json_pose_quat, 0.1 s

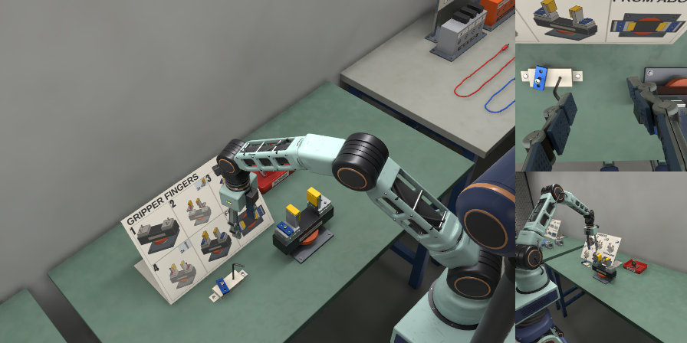R 597 186 197, 4 -4 -100, 27 -96 5, 64. Base. Camera -176 749 1426, 53 -43 -73, -68 -73 -6
{"arm": {"position": [0.597, 0.186, 0.197], "rotation": [0.021, 0.990, 0.138, 0.016], "gripper": 0.064}, "base": [0.000, 0.000, 0.000]}

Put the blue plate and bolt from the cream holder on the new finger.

{"arm": {"position": [0.591, 0.231, 0.166], "rotation": [-0.030, 0.940, 0.338, 0.040]}}
